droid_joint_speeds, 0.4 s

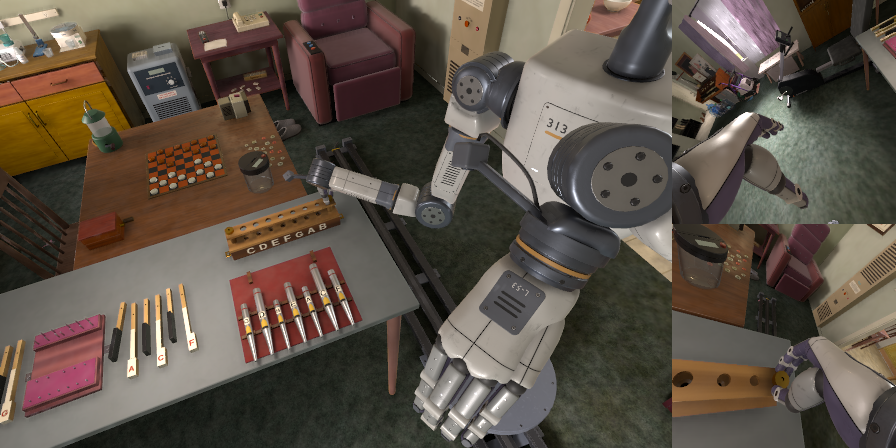R joints 7 4 61 94 -40 -91 73, 203 -629 910, 0 -1 -100, -75 -66 0, 19, tips 16 30 124, 24 63 125, 6 65 125, -10 42 57, -21 40 51. L joints 105 30 -72 97 72 -98 63, 572 88 1416, 0 0 -100, -100 0 0, 96, tips 15 12 123, 21 -106 124, 4 -106 125, -13 -107 122, -28 -104 102. Torso joints 897. Base. Camera 748 147 1816, -40 -55 -74, -74 67 -10

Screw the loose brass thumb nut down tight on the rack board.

[0.25, 0.09, 0.13, -0.23, -0.23, -0.24, 0.45, 0.75, -0.005, -0.074, 0.023, 0.005, 0.040, 0.009, -0.001, 0.046, 0.014, 0.004, -0.001, 0.000, -0.001, -0.003, 0.000, 0.00, 0.01, 0.00, 0.01, 0.00, 0.00, 0.00, 0.00, 0.000, 0.000, 0.000, 0.000, 0.000, 0.000, 0.000, 0.000, 0.000, 0.000, 0.000, 0.000, 0.000, 0.000, 0.000, 0.000, 0.000, 0.000, 0.000]
